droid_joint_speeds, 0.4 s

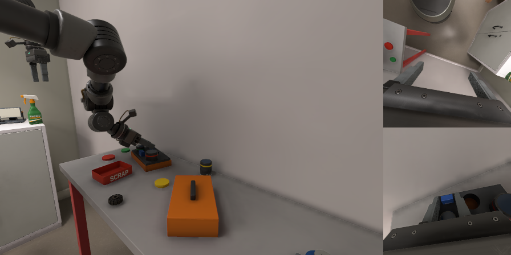R joints 84 9 -126 84 -66 -58 14, 668 -199 49, 78 -31 -55, -36 -93 1, 36. L joints 129 39 -117 113 -78 27 160, 478 290 316, 0 0 -100, 0 100 0, 110. Torso joints 688. Base. Camera 169 -759 289, 80 56 -22, 57 -82 1

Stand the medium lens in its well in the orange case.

[0.12, 0.29, 0.30, 0.26, -0.13, 0.10, 0.36, 0.48, 0.00, -0.01, 0.00, 0.00, 0.00, 0.00, 0.01, 0.00, 0.000, 0.000, 0.000, 0.000]
